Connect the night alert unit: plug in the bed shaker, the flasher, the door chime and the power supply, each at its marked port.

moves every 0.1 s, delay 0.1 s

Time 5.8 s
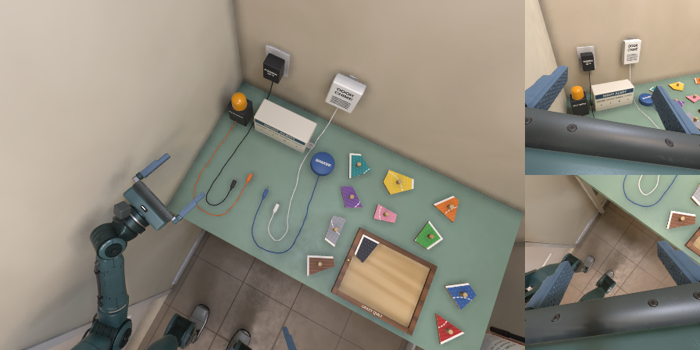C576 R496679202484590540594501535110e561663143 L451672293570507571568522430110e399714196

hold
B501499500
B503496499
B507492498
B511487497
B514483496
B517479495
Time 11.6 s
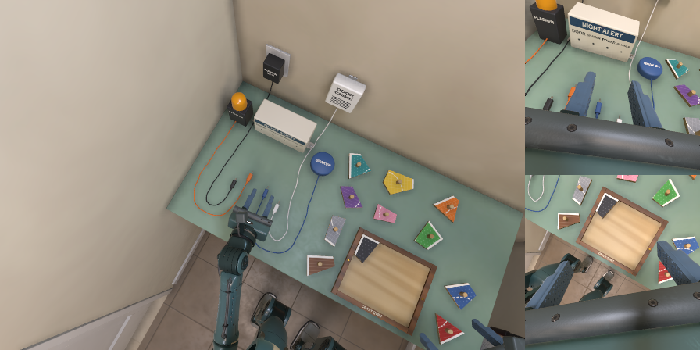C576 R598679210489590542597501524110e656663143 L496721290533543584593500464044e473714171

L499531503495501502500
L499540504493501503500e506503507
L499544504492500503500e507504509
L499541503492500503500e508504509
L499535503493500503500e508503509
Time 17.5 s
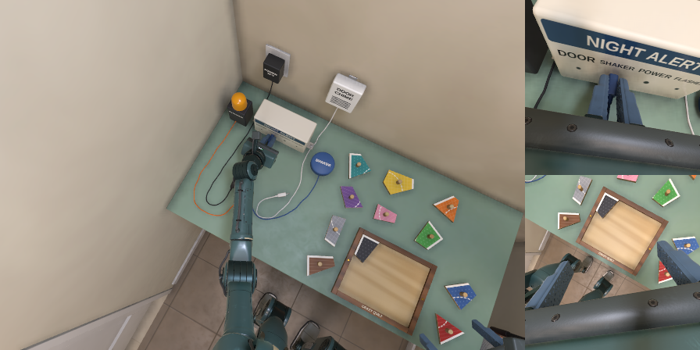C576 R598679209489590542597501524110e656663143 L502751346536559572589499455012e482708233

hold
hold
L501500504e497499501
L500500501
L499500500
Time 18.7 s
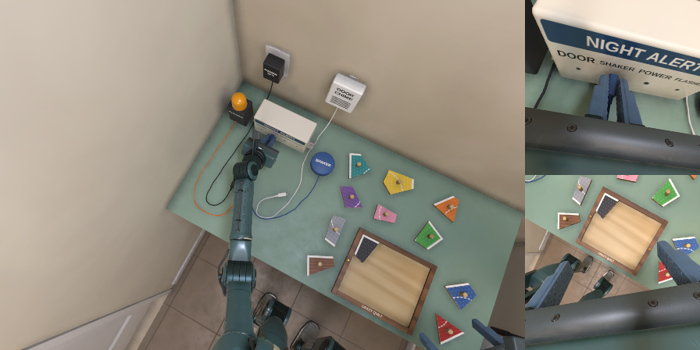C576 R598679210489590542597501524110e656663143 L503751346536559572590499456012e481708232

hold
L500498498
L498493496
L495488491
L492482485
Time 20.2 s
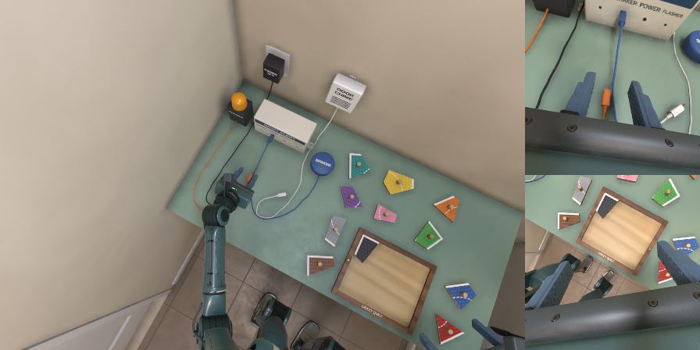C576 R598679210489590542597501524110e656663143 L483746311538559572589499454044e465715196

L495506491
L498502497
hold
hold
L499506499500500500477
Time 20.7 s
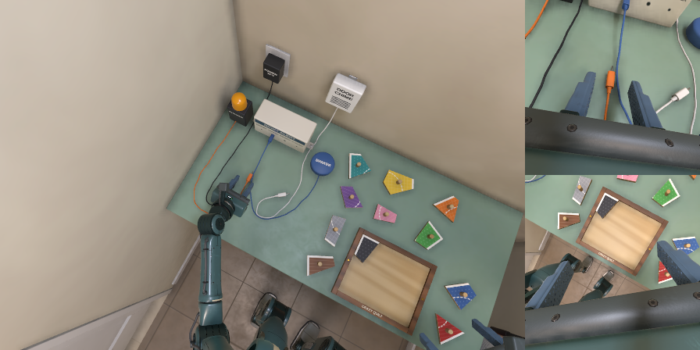C576 R598679210489590542597501524110e656663143 L480749306538559572589499454044e464715192

L498512499
L498517498
L498519499
L500517501
L503512505
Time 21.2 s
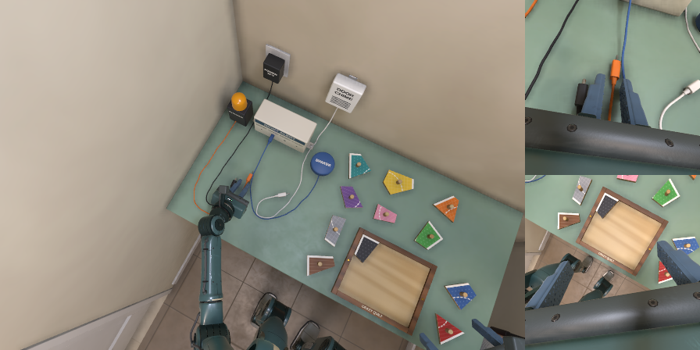C576 R598679210489590542597501524110e656663143 L479757306538559571589499454021e465715192

L507506511e501500512
L509502514
L508502514
L507502512
L505502507
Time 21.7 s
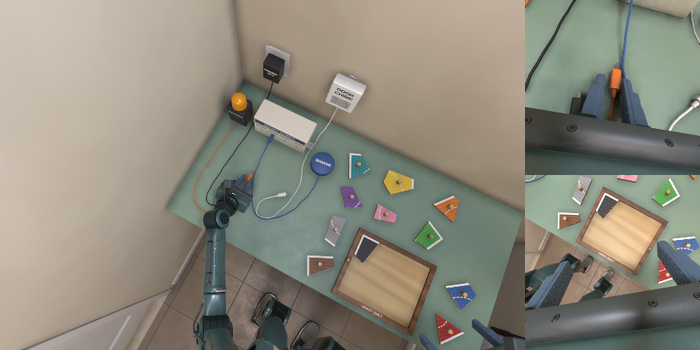C576 R598679209489590542597501524110e656662143 L482759311538559572589499454021e466715197

hold
L501502501500501500479
hold
hold
hold
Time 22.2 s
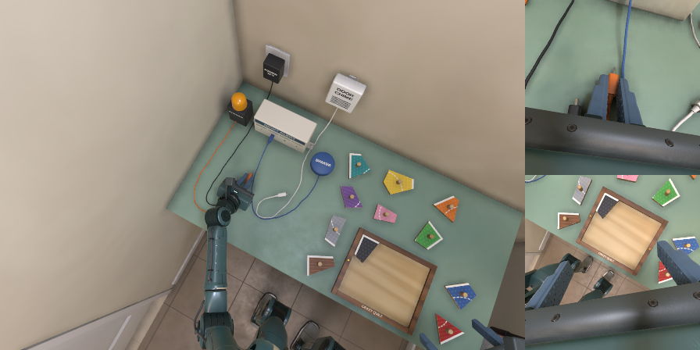C576 R598679210489590542597501524110e656663143 L483759313538559572589499453012e466715199

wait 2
L503496501
L506489502
L510476504
L516468506
L526471510
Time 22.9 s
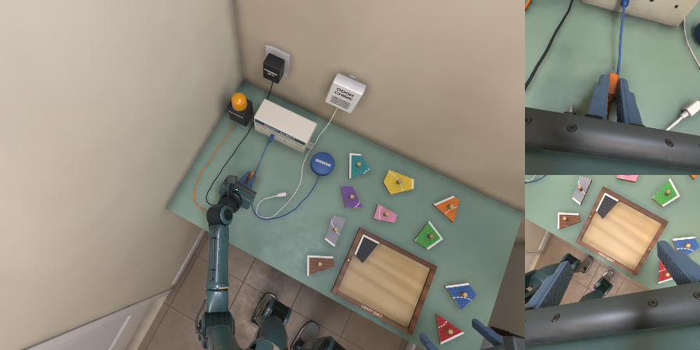C576 R598679210489590542597501524110e656663143 L486754313538559571588499453012e467716199

L537479514500499500500
L544488517
L548496519
L545500518500499500500e531500519
L541502518e527498517
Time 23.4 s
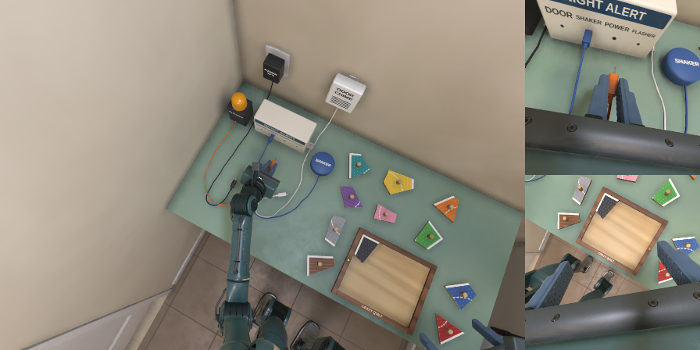C576 R598679210489590542597501524110e656662143 L506745321537559572589499454012e481717207

L529508516
L517514514
L509515511
L505512509
L502507505
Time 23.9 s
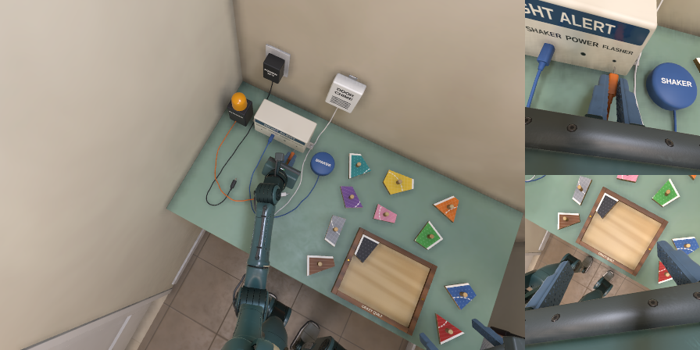C576 R598679210489590542597501524110e656663143 L520749329537559572589499455012e490715216

hold
hold
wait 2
L499499500
L499499501
L500499503
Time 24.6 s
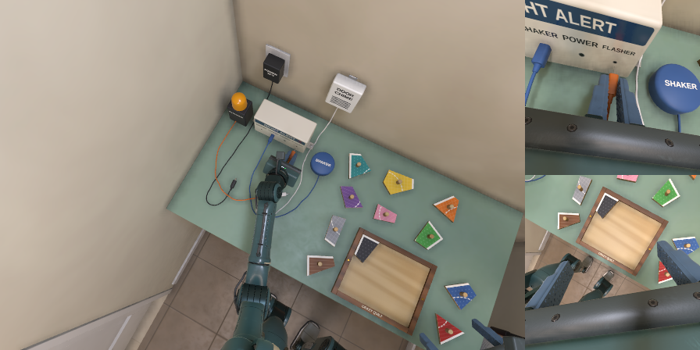C576 R598679210489590542597501524110e656663143 L521751331537559572589499455012e491715217

L502500505
L503500506
L503500507
L504500507
L504500509
